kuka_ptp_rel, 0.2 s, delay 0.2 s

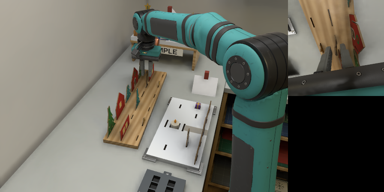R joints 15 7 98 0 75 41, 700 -169 904, 0 0 -100, 82 57 0, 20. Camera -29 444 1497, 62 -51 -60, -64 -77 -1

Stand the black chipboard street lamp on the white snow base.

PTP_REL {A1 -0.03, A2 -0.12, A3 -0.82, A4 0.00, A5 0.94, A6 0.03}
GRIP(0.3)
